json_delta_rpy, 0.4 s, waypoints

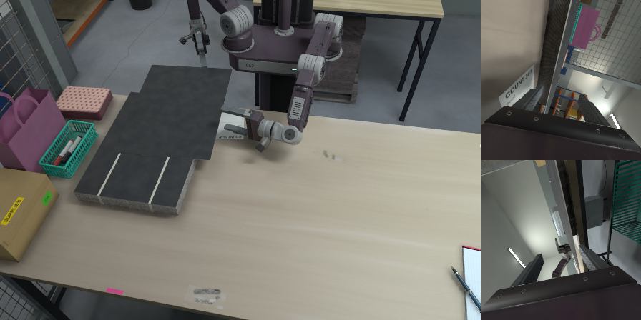R 143 -328 847, 93 36 -2, -4 4 -100, 84. L 492 -143 840, -25 -97 -6, 4 -7 100, 84. Camera 1551 171 1891, -63 -16 -76, -20 98 -4

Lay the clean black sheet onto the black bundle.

{"right": {"position": {"x": -2.1, "y": -9.6, "z": 20.8}, "rotation": {"roll": -5.0, "pitch": 3.7, "yaw": 7.3}, "grip": 0.41}, "left": {"position": {"x": -2.9, "y": 23.9, "z": 8.1}, "rotation": {"roll": 0.4, "pitch": -0.4, "yaw": 0.0}}}
